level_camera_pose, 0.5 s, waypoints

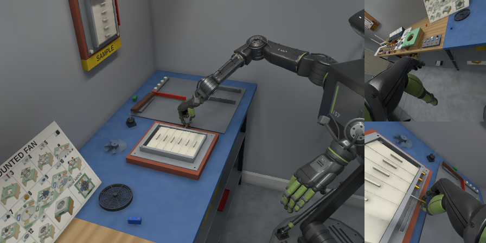R -8 889 1292, 2 100 -6, -92 4 40, 0, tips 15 35 124, 16 56 126, 7 43 69, -10 40 61, -20 38 55. L 303 685 638, 0 100 0, 95 0 31, 96, tips 15 12 123, 21 -106 124, 4 -106 125, -13 -107 122, -28 -104 102. Base. Camera 1744, -2 56 83, 100 3 0
R498722573502600494408504540000t500500500i500500500m500500500r500500500l500500500 L576671410500600500595500531096t500500500i500500500m500500500r500500500l500500500 B500500500

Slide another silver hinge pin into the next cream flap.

R495722565501600493408504540000t501512496i502489496m500500499l501500500
